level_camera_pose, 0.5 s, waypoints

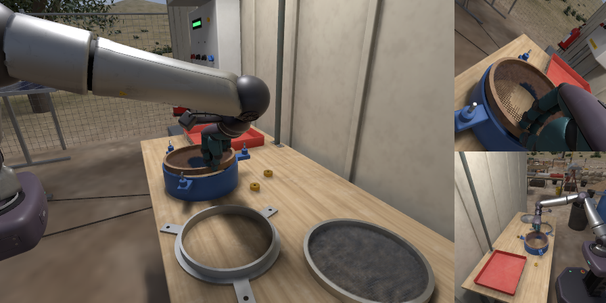R -47 271 567, -8 99 15, -42 -17 89, 0, tips 15 38 123, 24 53 125, 6 53 125, -9 40 58, -21 40 52. Base. Camera 1162, -2 39 92, 100 4 0
R488568392492599515458483589000t500500500i500500500m500500500r500500500l500500500 B500500500

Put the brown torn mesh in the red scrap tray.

R488561392485594530459466585000t508544471i492472483m498475482r499501499l500502498 B500499500
